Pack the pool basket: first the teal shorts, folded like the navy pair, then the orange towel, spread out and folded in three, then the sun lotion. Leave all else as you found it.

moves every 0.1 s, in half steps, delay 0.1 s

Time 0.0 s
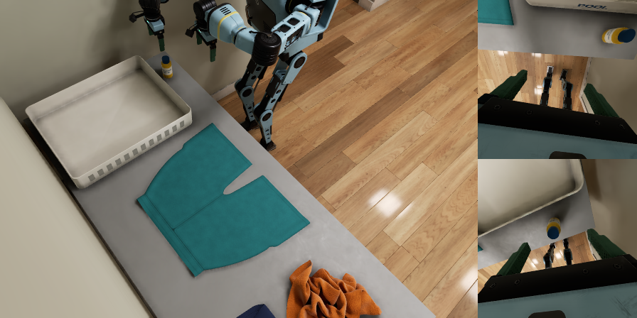C558 R425792586500600500449500586110e444744661 L482781562500600500449500586110e539727509

hold
R500498500 L500498500
R500496500e494504501 L500496500e497504498
R500496500e489510502 Le495510494
Re483518502 Le492516491
R498494499e480520503 Le490518490
R500494500e480524500 L500496500e487524490
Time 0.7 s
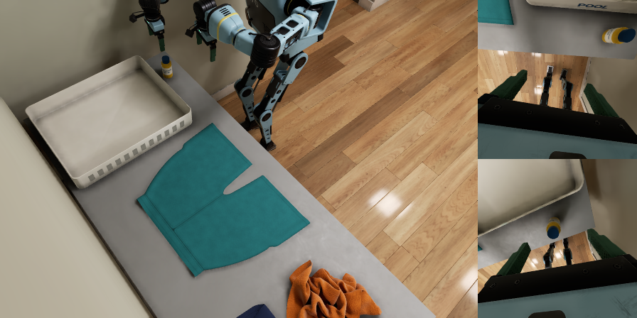C558 R425792586500600501449500586110e442746661 L482781562500600500449500586110e538729508

Re481526498 Le487526490
R497496500 L496520502
hold
hold
R498496499
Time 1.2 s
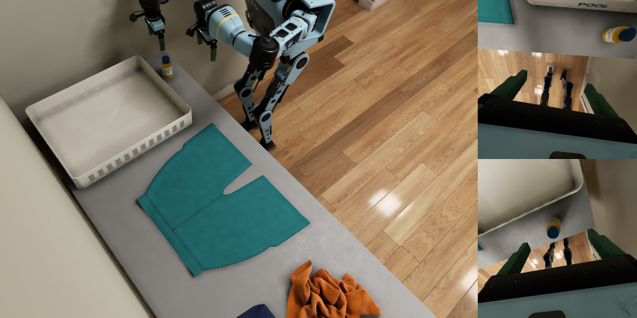C558 R425792587500600500449500586110e440748661 L483780562500600500449500586110e537731508

hold
hold
B500501500
L500502500 B500503500
B500505499
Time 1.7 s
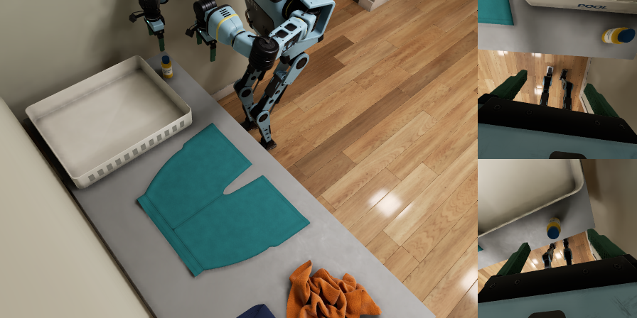C558 R425792586500600500449500586110e440748661 L482780562500600500449500586110e537731508

B500506499
B500508499
B501509499
B501511499
B500513498
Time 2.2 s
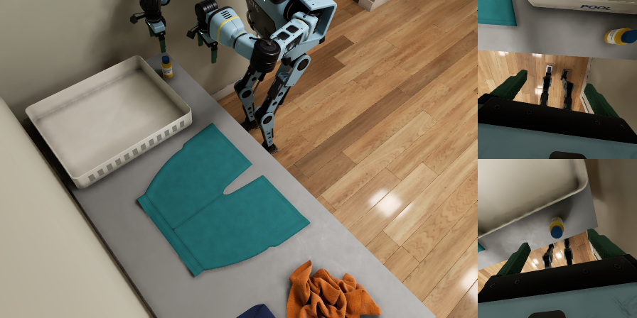C558 R427792584500600500449500586110e442748658 L484781559500600500449500586110e538731504

B500514498
B501515498
B501517498
B501519497
B501521497
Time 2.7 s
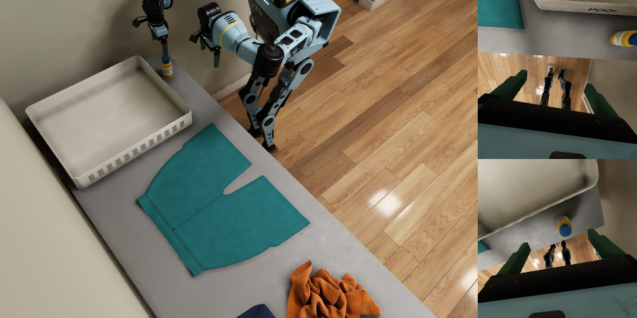C558 R430792578500600500450500587110e446748652 L487781553500600500450500587110e541731497

B500522497
B500523497
B501524497
B501526497
B501527497
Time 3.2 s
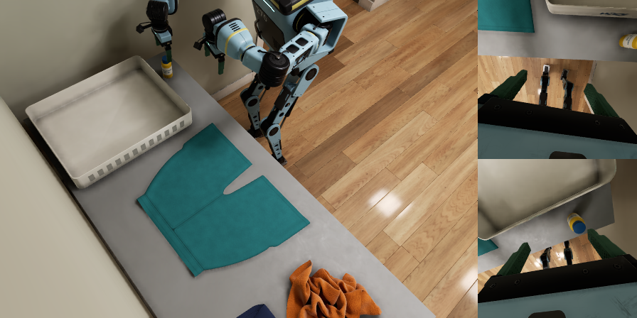C558 R435792568500600500451500587110e452748642 L492781543500600500451500587110e546731487

B501528496
B501529496
B501531496
B501532496
B501533495
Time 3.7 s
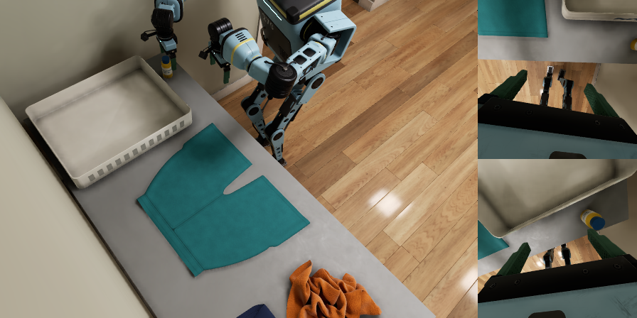C558 R442792556500600500452500588110e460748630 L498781530500600500452500588110e551731473

B502534495
B502534495
B501535496
B501536496
B501537495
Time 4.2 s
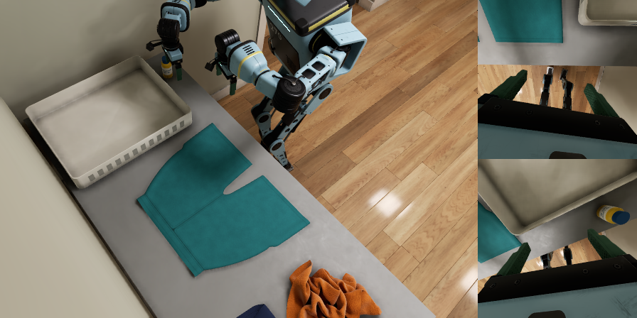C558 R449792542500600500454500589110e469748615 L505781514500600500454500589110e557731457

B501538495
B502538495
B502539495
B502539495
B501540494
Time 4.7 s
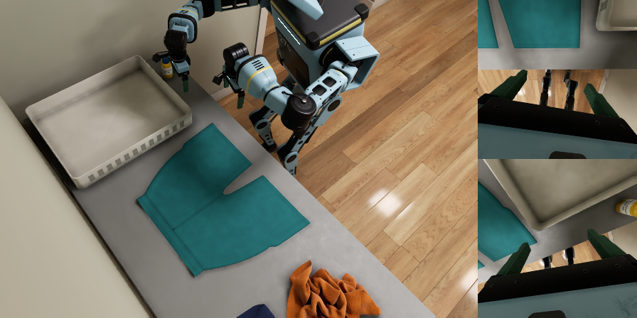C558 R457792526500600500455500589110e478748599 L513781497500600500455500590110e564731439

B501540494
B501540495
B502541495
B502541495
B502541494
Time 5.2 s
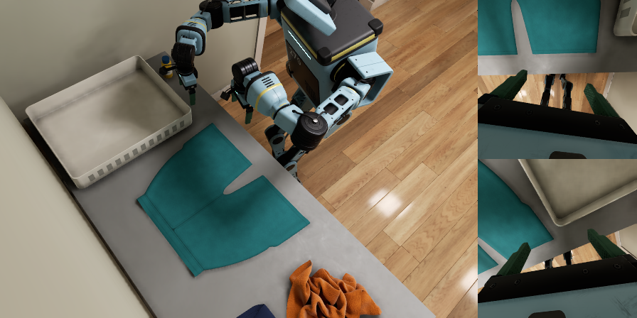C558 R465792510500600500457500590110e488748581 L520781481500600500457500590110e570731419

B501541494
B501540495
B501540495
B502540495
B502540495
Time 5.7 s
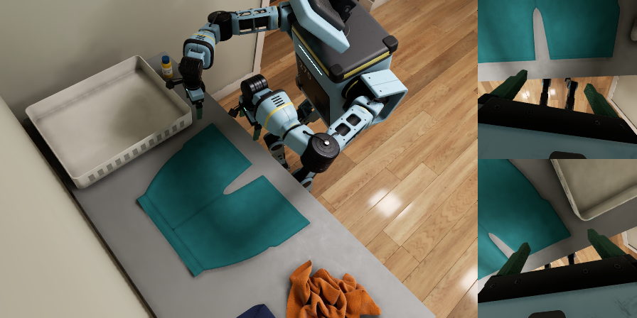C558 R474792491500600500459500591110e498748563 L528781460500600500459500591110e576731400

B502540495
B501540494
B501539494
B501538495
B502537495
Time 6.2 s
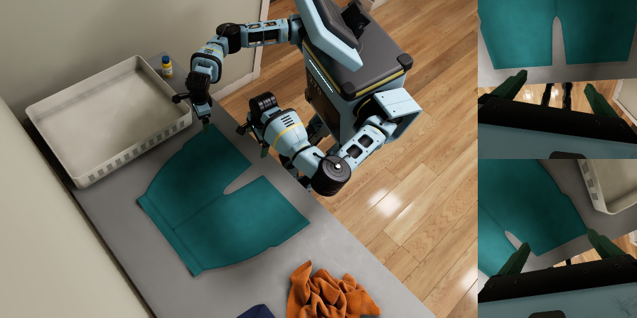C558 R481792473500600501461500592110e507748545 L535781441500600500461500592110e582731380

B502537495
B501537495
B501536496
B501534496
B501533496
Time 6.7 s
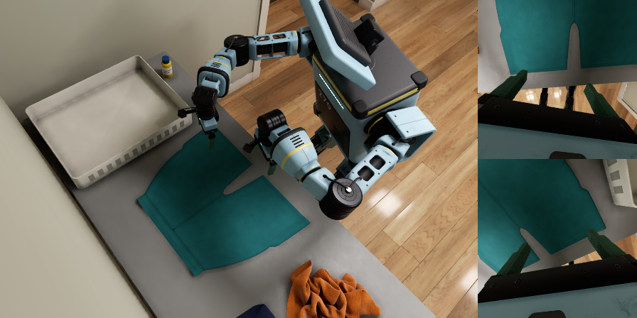C558 R488792457500600501463500593110e515748528 L541781424500600500463500593110e587731362

B501533495
B502532495
B502530496
B501529497
B501528496
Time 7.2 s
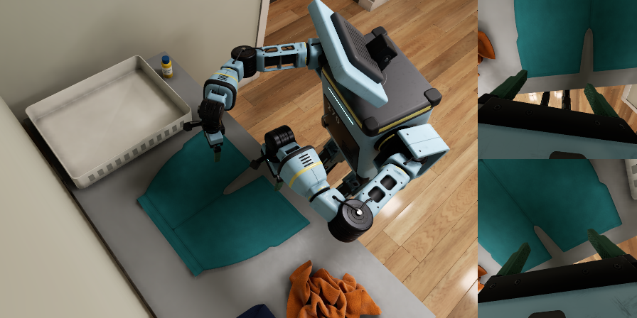C558 R493792442500600501464500593110e521748513 L546781408500600500464500593110e591731346

B501527496
B501526497
B500525497
B500523497
B501521497
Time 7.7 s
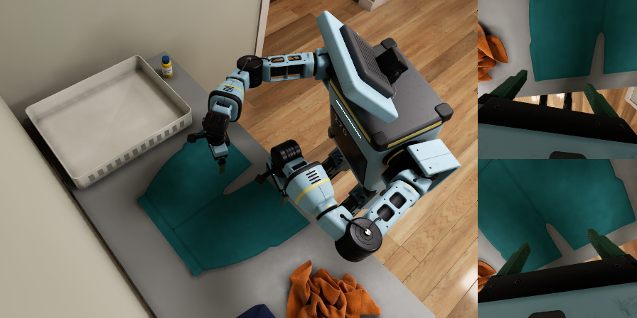C558 R498792430500600501465500594110e527748501 L550781396500600500466500594110e594731332

B501520497
B501519497
B501517498
B501516498
B500514498
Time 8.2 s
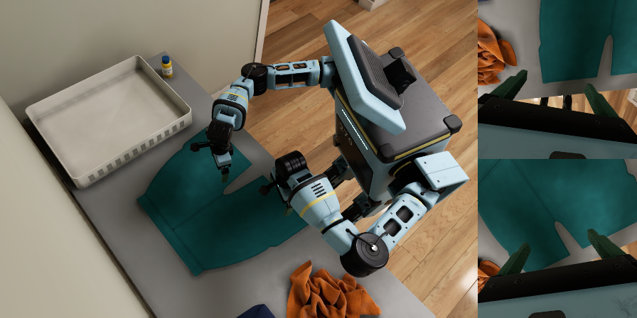C558 R501792421500600501466500594110e530748492 L552781386500600500467500594110e596731323

B500513498
B500511499
B500509499
B500507499
B501506499
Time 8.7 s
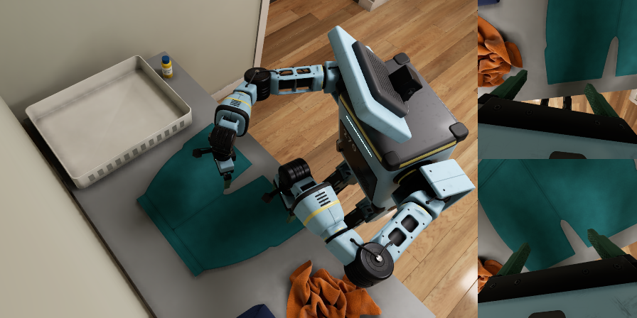C558 R503792416500600501467500594110e533748486 L554781381500600500467500594110e597731317

B501505500
hold
hold
hold
hold
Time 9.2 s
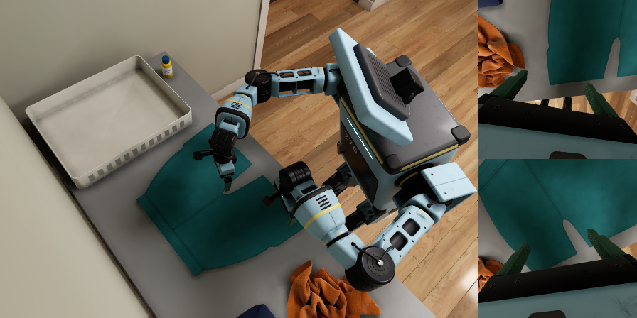C558 R503792414500600501467500594110e533748484 L555781379500600500467500594110e598731315

hold
hold
R500508500e500516497 L500508500e496516499
R502528501501500498500e496552495 L500524500501500498500e488550496
R502548501e492588491 L500542500501500496500e481584496
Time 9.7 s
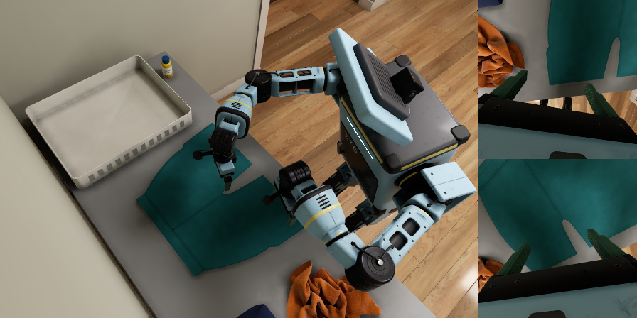C558 R503793414500600500467500594110e533749484 L555781379500600500467500594110e597732315

R500556500501500498500e492600491 L498552499e479596494
R498550499e494594491 L500552500e482590497
R500540500e494582491 L502544501e485576496
R500538500e494576491 L502538501499500502500e486570499
R499534502499500502500e497572490 L500536500e487570500
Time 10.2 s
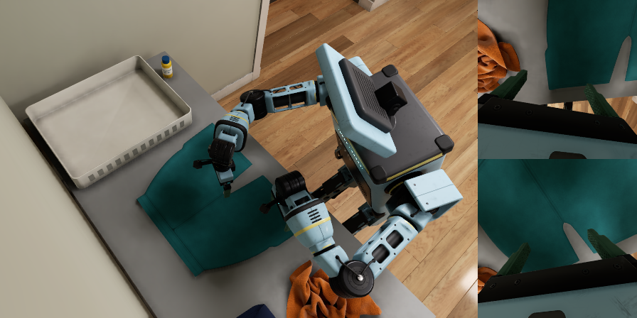C558 R504807414502600501467500594110e532774482 L555795379502600501467500594110e593755313

R500528500e496560492 L498530499499500502500e489564502
R498512499e492536494 L498516499e488548503
R498500499500500503500 L500502500499500502500e493524502
R500496500
hold
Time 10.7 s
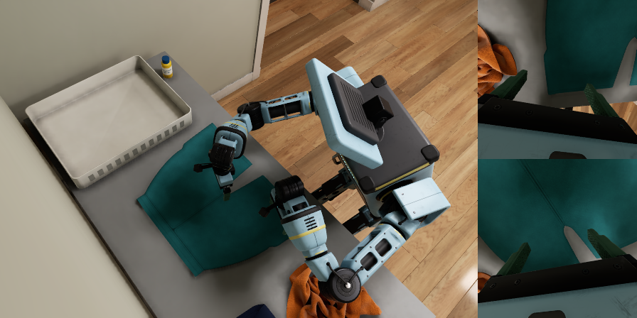C558 R503812414500600501467500594110e530787480 L555801379500600500467500594110e589770314

hold
hold
R513504510500498500497e498498516 L486508495500500503497e504490495
R528506516500496500493e495496534 L471514488498498506493e506478492
R536508519500494500500e495494539 L462518484497496508500e505474494
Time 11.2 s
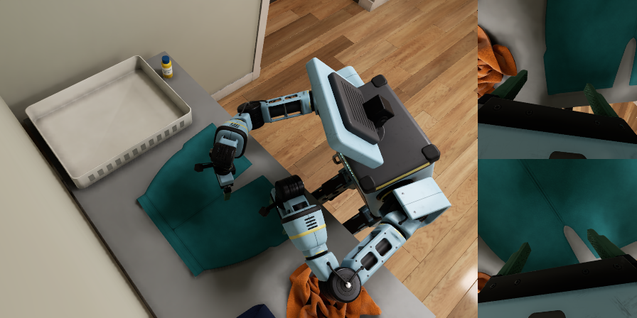C558 R504812415500600501466499594107e530786481 L553801379499600500467500594107e590768314

R538510519498494499496e497494538 L459520481497496508496e504478495
R544510518498494499500e498492539 L456520479497496508500e501488498
R551512516501494498495e497488533 L451522478496498509495
R553512513501492498500e497482530 L448524479494498511500
R556514509498492499495e497478530 L445526476494496511495
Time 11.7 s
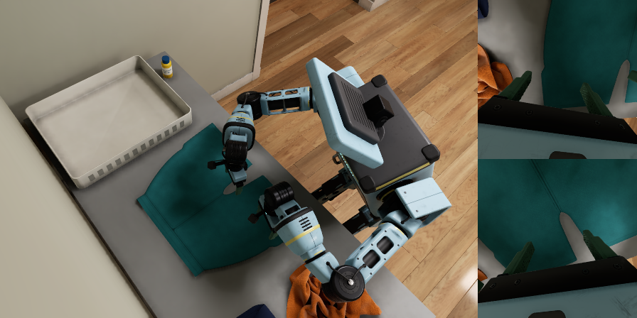C558 R516815420500600500461500592094e529784492 L542806373492600496464501593094e590764313

R558514506498492499500e496472525 L441526475496496512500
R560516503500490500494e495472516 L439528474496496512494
R560518497500490500500e498488503 L438528473496494512500
R559518495500490497494 L438528473496494512494
R558518489500490497500 L435528473493496512500
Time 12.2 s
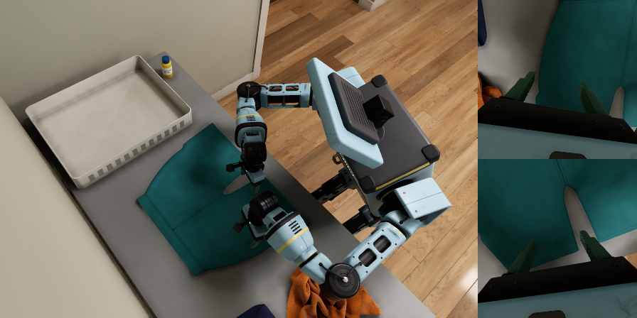C558 R532819421500600500454500589083e528778497 L526814367482598491460501592083e588767315

R558520483500492500494 L435530473493496512494
R560520477500492500500 L435530473495496514500
R563520470500492500495e499506462 L437530470495496514495
R565520464500490500500e499500452 L438528473495496514500
R565520461500490500495 L439526474496494512495
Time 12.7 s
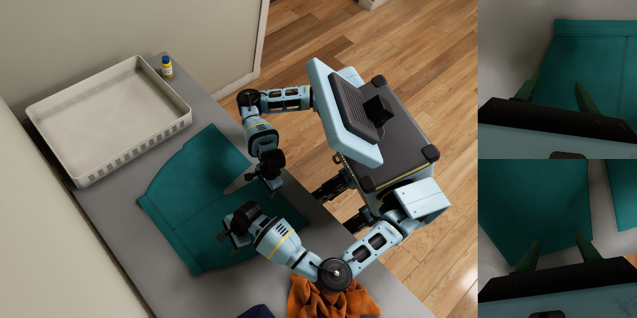C558 R547824417500600500447500585066e529782490 L509821360473595486457501590066e585770320

R565520457501492498500 L441526475496494512500
R565522454500494497496 L444524475494496511496
R561520453498494499500 L447522477494498511500
R556518452500492500496 L450522480496498512496
R553518453500494500500 L454520481497496510500
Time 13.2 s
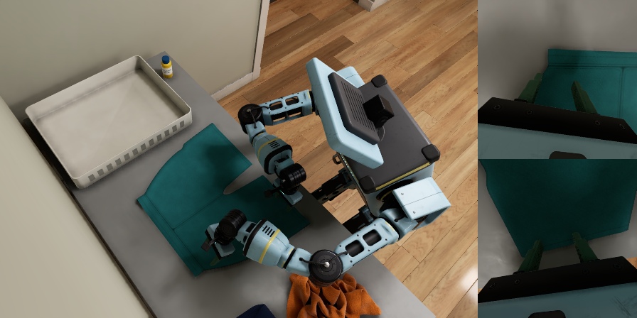C558 R566830405501600500440500580057e531786473 L492829352463591479453501588057e580774327

R551516453500494500497 L458518483497496508497
R545514457500494500500 L462516487497498508500
R536512462 L470514487497498508500
R521508478498498499500 L482508491
R508504493
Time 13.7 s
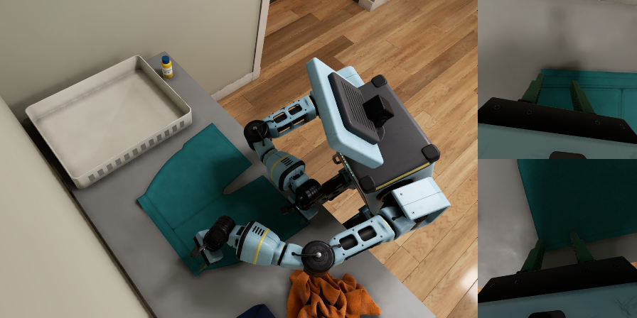C558 R579834393500600501436500577050e537789457 L481833347457587476450500587050e577776335

hold
hold
R500506500 L500508500
R499514502e499498502 L498514499
R498520503 L497520500
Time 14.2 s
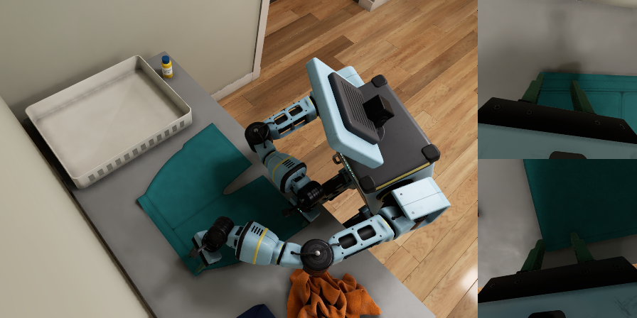C558 R580835392501600500436500577050e538790456 L480834347457587475450500587050e577777336

R498522503499500502500 L497522500
R500524503 L499522502
R500522503 L499520502
R499520502 L500520500
R499516502 L498518499
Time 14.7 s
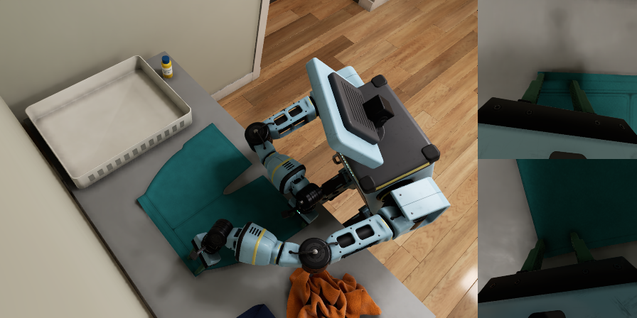C558 R580841392500600500436500576050e538792457 L479840347457587475450500587050e576780338

R500510500 L500514500
hold
hold
R498508503500500500491 L499514502501500498491
R496508505500500500490 L496512505501498498490
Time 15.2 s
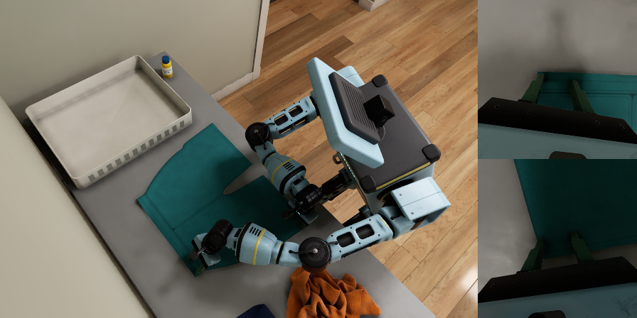C558 R580842393499600500436500576048e538792458 L479840347456586475450500587048e576780338

R495508506500500500493 L496512505500498497493
R494508505501500498490 L496510505498500499490
R494508505 L496510505500500500493
R495508506498500499490 L495510506501500498490
R494508508 L495510506
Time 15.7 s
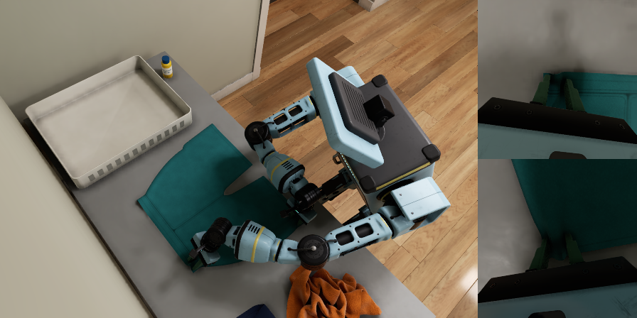C558 R579842394499600500435500576024e538792459 L478840349456586475449500586022e575780340

R494508508501500498493 L496510505500500500492
R494508508 L495510506
R495508506500500500494 L496512505501500498495
R495508506 L495512506
R494508508501500498494 L496512505
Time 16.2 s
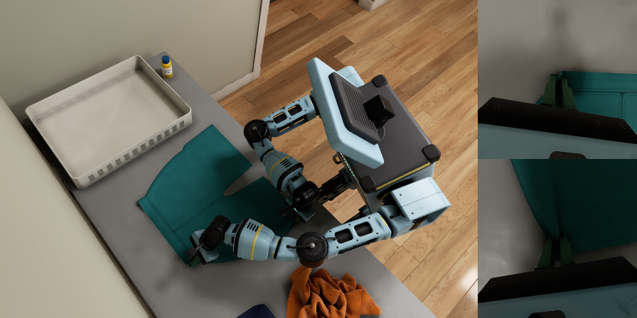C558 R577842395499600499435500576011e537792461 L477840350456586475449500586009e574780342

R494508508501500498494 L495512506
R494508508 L495512506
hold
hold
hold
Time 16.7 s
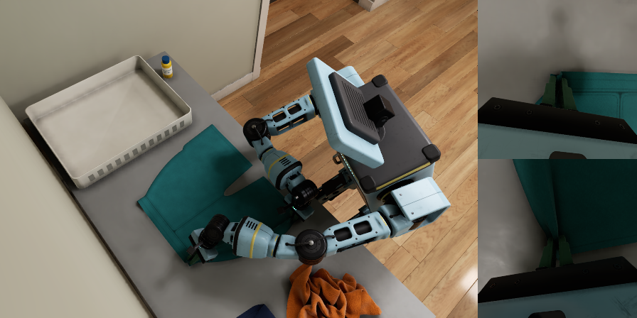C558 R577842396500600499435501576008e536792463 L477840351456586475449500586009e574780344

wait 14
R496494505502502501500 L498504506500502500500
R495478506 L497496508
R494466508501504498500 L496488509499502502500
R494458508501506498500 L494480511499502504500
R494452511500506500500e489470504 L496476509499502504500
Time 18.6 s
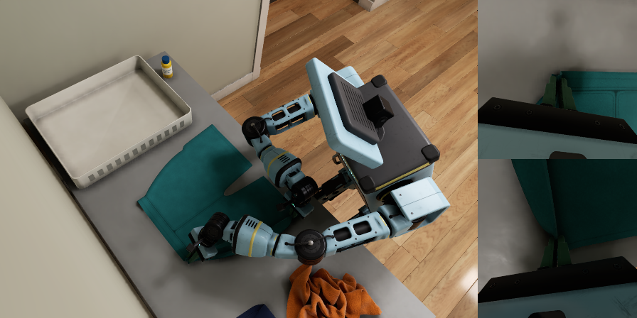C558 R575837398500600500438500578004e535790463 L476838353455586475450500587008e574779344

R492450514500504500500e483454510 L496474509498502503500
R490448517500506500500e482442511 L494470511498502503500
R488448519500506500490e485452514 L493470512498504503500
R489448522500506500500e488464516 L494470511498504503500
R486450525e486460525 L496472509498502503500
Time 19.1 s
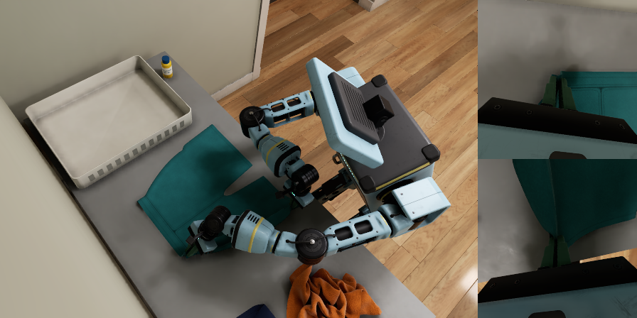C558 R573823402499600499442500581004e531779466 L475831356452584474453500588008e573776344

R485452526500504500500e487444528 L494470511499502504500
R484456528501506498500e488450529 L496472512499504504500
R485462529501506498500 L497476510
R485464529500504500500 L496478509498502503500
R485468526500504500500 L496478509
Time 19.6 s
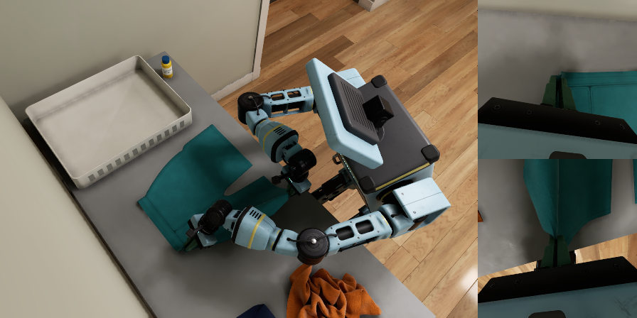C558 R568810410500600499445500584004e528768473 L474823359449582474455500589008e573772343

R489476522 L498486506499502502500
R494488511 L498492503
R498496503
hold
hold
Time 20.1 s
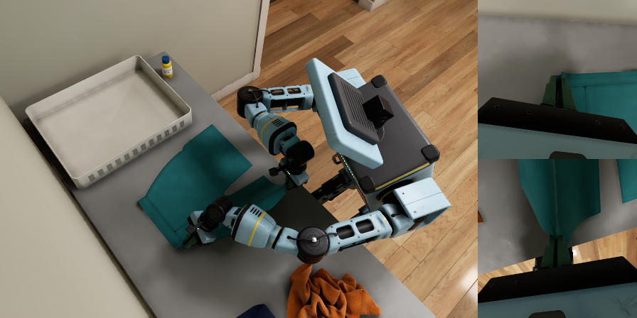C558 R566806413500600500446500584004e527765478 L473820360447581474456500590008e573771343

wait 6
B500499501
B501496502
B502492503
L499500502 B503489504
B503486506
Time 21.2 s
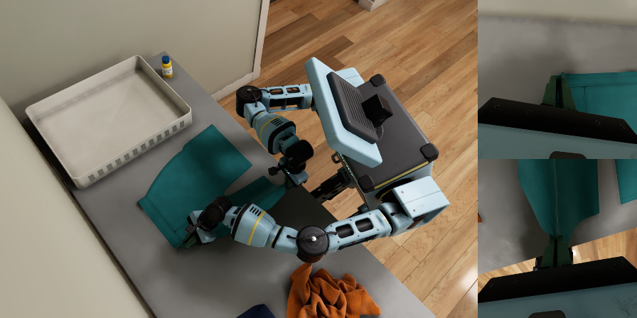C558 R565806415500600500446500584004e526765479 L472820361448581474455500589008e572771344

B504483507
B505480508
B505477510
B506474511
B507472512
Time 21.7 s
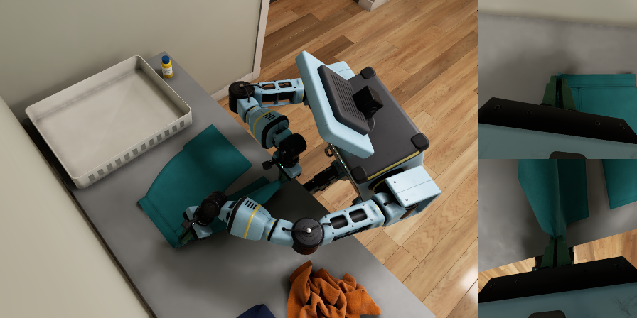C558 R560806421500600500443500582004e519765484 L469820365448581472452500588008e569771350

B507470512
B508468513
B508466514
B509465515
L500500500500500500495 B509463516
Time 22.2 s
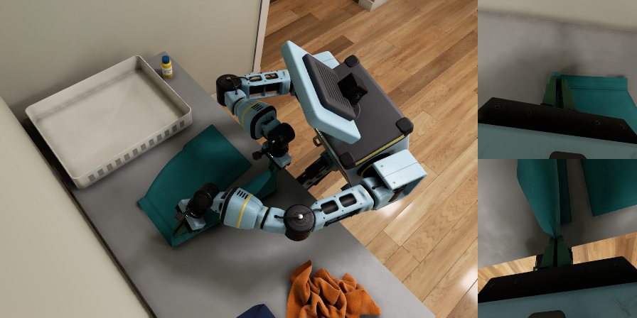C558 R551806432500600500439500579004e507765493 L463820371450581470448500585008e564771361

B509462516
B509462516
B510462516
B510461517
R500500500 B510461517
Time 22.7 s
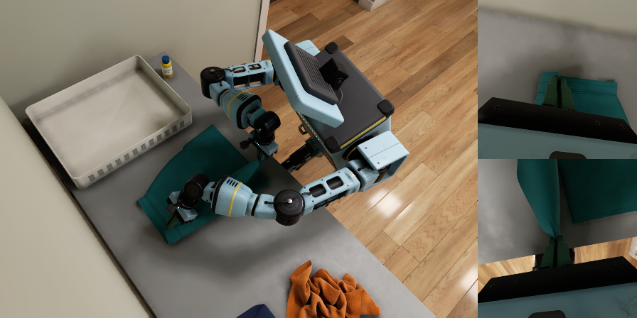C558 R539806444500600500434500576004e492765502 L455820377452581467443500582005e557771374

B509462516
B509463515
B509464515
B508465515
B508467514
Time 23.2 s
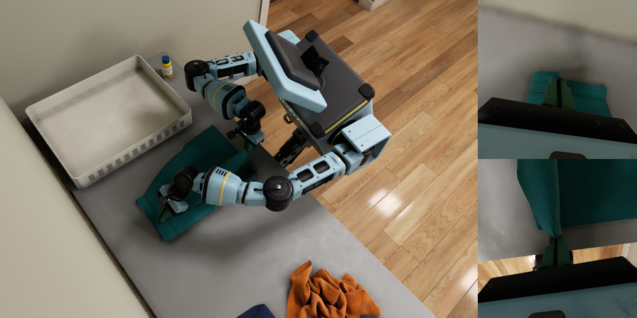C558 R527806455500600500430500571004e476765510 L447820383454581464438500579005e549771386

B508469513
B507471512
B506473512
B506476511
B505478509
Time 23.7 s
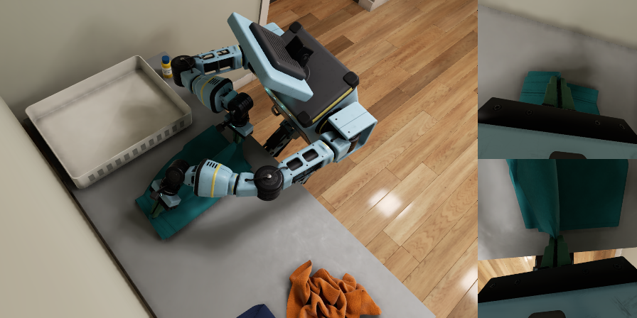C558 R517806463500600500427500568004e463765516 L440820388456581462434500575005e542771396

B504481507
B504484507
B503488506
B502491504
B501494502
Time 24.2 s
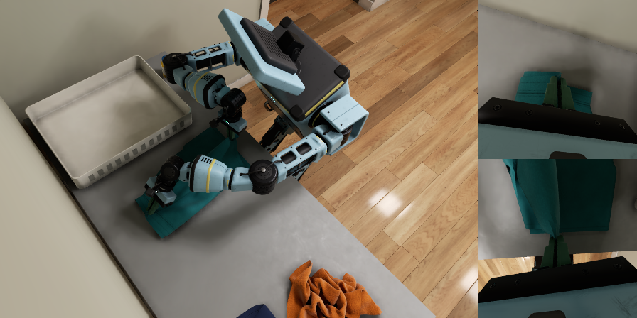C558 R511806467500600499425500566004e455765519 L437820390457581460432500574005e537771401

hold
hold
hold
hold
hold
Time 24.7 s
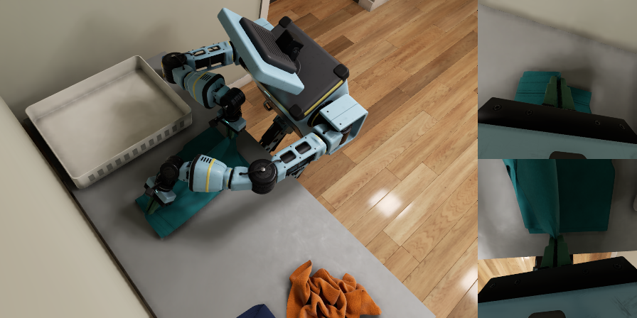C558 R511806468500600500425500566004e454765519 L436820390457581460432500574005e537771402

R494506511497502498500 L499502504498500499500
R490512520495504496500 L497506508497502498500
R488518526495504494500 L496510512497502498500
R487520528493504492500 L496512512496502495500
R486524532493506492500 L496514512496502495500
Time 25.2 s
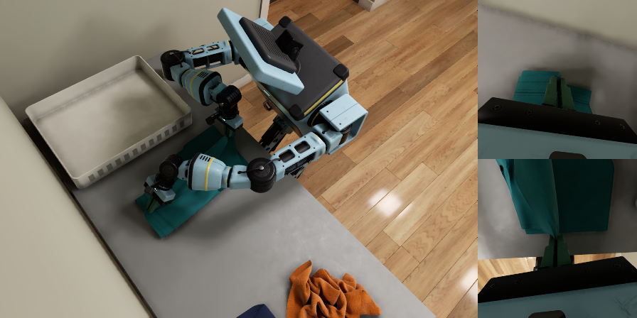C558 R508809472503600496427505568004e452767525 L436822392458581460433502574005e536771403

R485528534492506491500 L495514514495502496500
R483532535492506491500 L495516514494502495500
R482534534492506491500 L495518514495502494500
R482538534490508490500 L496520515495502494500
R482540534490508490500 L496522515494502495500
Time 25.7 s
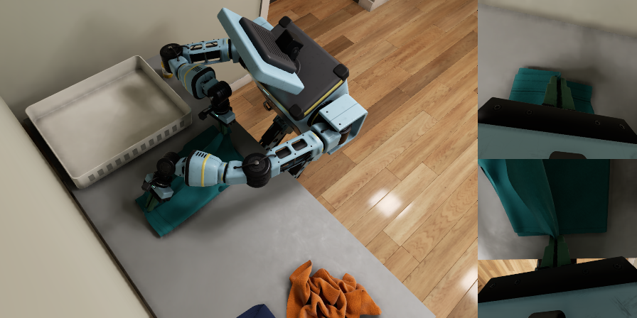C558 R504818481511599487432517571004e449776544 L435826396461582457435509576005e533773409

R481542531490504490500 L495522514494500495500
R483542530490502490500 L495522514495500494500
R484544528492502491500 L495524514495500494500
R485544526492502491500 L496524512494500495500
R487542523492502491500 L497524510495500496500
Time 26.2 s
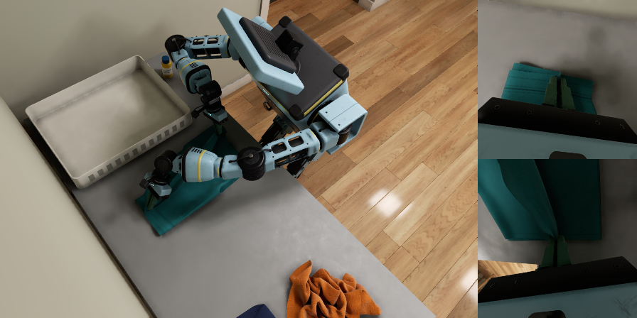C558 R499829489519596478437529572004e451783567 L433833400466582453436516575005e529775417

R488540519493502492500 L497520508496500495500
R491536516495502494500 L497518508
R492532514495502494500 L500516507497500498500
R496520509 L500510503
hold
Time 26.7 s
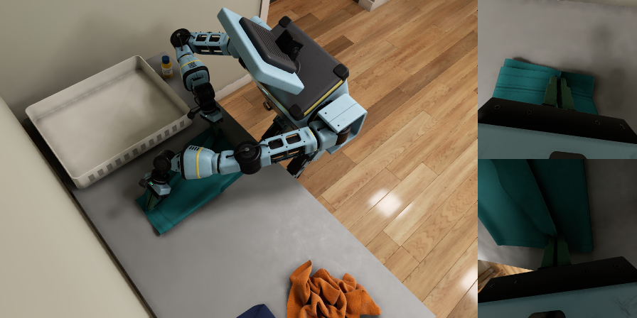C558 R496839493524593471440538571004e456786581 L433837403468581451437520575005e526778425

hold
hold
hold
R496500505508500506510e492494484 L496502502503500502510
R494500508516500512522e486492469 L494502505508500506521
R491498508521500516500 L492500507511500508500
